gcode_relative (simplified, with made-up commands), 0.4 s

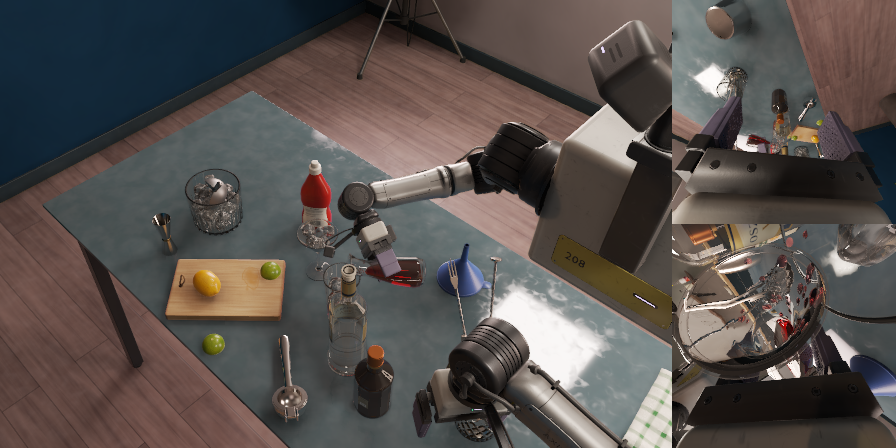R 140 -415 177, 26 82 -50, -28 -43 -86, 61. L 443 -42 431, 1 -11 -99, 80 -60 8, 94. Base. Camera 875 146 1277, -50 -49 -72, -70 72 0

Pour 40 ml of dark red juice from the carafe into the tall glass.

T1 G91 G1 X0.4 Y0.1 Z4.2 A1.9 B1.9 C0.0 S51.7
